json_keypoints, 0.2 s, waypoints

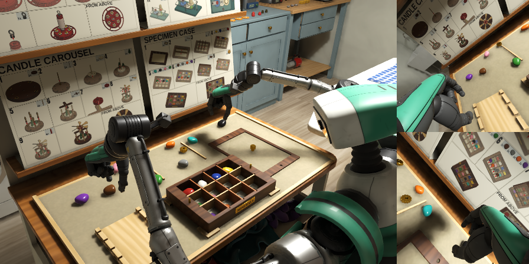R 717 -144 100, 8 1 -100, 97 21 8, 26, tips 15 18 125, 15 75 125, 7 43 74, -10 40 66, -22 39 59. L 552 421 185, 1 1 -100, -100 1 -1, 22, tips 15 -21 124, 15 -73 126, 6 -43 74, -10 -40 66, -21 -39 60. Base. Camera -51 763 709, 60 -62 -50, -72 -70 1
{"right": {"points": [707.3, -145.4, 219.4, 694.0, -148.7, 97.9, 739.2, -139.0, 101.6], "thumb": [15.1, 17.9, 124.7], "index": [15.0, 75.3, 125.2], "middle": [6.6, 43.3, 73.6], "ring": [-9.9, 39.9, 66.0], "little": [-21.6, 39.4, 59.5]}, "left": {"points": [551.3, 419.3, 304.7, 531.2, 420.9, 184.5, 572.9, 420.5, 184.8], "thumb": [15.0, -21.0, 124.4], "index": [15.1, -72.5, 125.5], "middle": [6.0, -43.1, 73.8], "ring": [-9.5, -39.8, 66.3], "little": [-21.2, -39.2, 59.6]}, "base": [0.0, 0.0, 0.000]}

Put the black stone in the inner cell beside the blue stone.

{"right": {"points": [729.6, -191.1, 209.8, 717.4, -193.6, 88.2, 763.5, -187.0, 92.4], "thumb": [15.0, 18.0, 124.7], "index": [15.0, 74.8, 125.2], "middle": [6.6, 43.9, 73.1], "ring": [-9.9, 40.0, 66.2], "little": [-20.9, 39.5, 59.6]}, "left": {"points": [550.9, 419.4, 305.0, 530.9, 421.0, 184.9, 572.7, 420.6, 185.2], "thumb": [15.1, -21.1, 124.4], "index": [14.9, -72.2, 125.5], "middle": [5.9, -43.2, 74.1], "ring": [-9.5, -39.8, 66.4], "little": [-21.1, -39.2, 59.7]}}
